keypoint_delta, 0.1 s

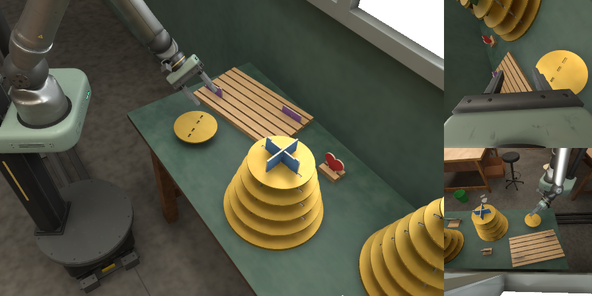R -51 872 972, 64 68 -37, -76 63 -15, 62. Base. Camera 1054, 0 76 65, 100 0 0

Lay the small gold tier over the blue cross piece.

R489529542488482458494492482 B500500500
